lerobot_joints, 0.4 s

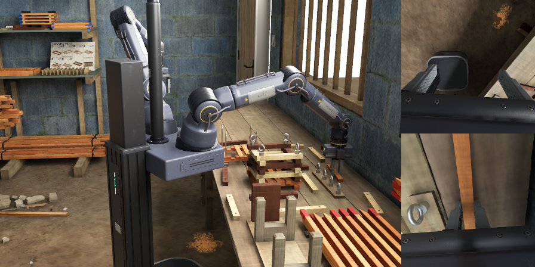R joints 19 68 -5 52 -17 54 -65, 606 -387 15, 0 0 -100, 81 -59 0, 19. L joints -12 -10 -53 113 -26 62 53, 242 469 281, 1 0 -100, 99 -11 1, 110. Torso joints 570. Base. Camera -852 -1479 670, 55 79 -27, 82 -57 -1
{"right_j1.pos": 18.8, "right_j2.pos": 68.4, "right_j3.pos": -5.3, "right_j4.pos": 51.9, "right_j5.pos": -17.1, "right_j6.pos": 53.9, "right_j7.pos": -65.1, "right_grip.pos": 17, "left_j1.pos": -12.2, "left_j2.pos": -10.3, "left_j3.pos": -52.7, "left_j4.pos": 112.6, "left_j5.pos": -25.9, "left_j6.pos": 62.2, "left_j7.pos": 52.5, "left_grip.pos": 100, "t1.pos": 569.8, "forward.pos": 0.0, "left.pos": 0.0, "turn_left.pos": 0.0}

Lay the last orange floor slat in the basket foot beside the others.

{"right_j1.pos": 17.1, "right_j2.pos": 63.4, "right_j3.pos": -5.4, "right_j4.pos": 55.7, "right_j5.pos": -17.1, "right_j6.pos": 55.4, "right_j7.pos": -64.2, "right_grip.pos": 0, "left_j1.pos": -12.2, "left_j2.pos": -10.4, "left_j3.pos": -52.8, "left_j4.pos": 112.6, "left_j5.pos": -25.9, "left_j6.pos": 62.2, "left_j7.pos": 52.5, "left_grip.pos": 100, "t1.pos": 569.9, "forward.pos": 0.0, "left.pos": -0.1, "turn_left.pos": 0.0}
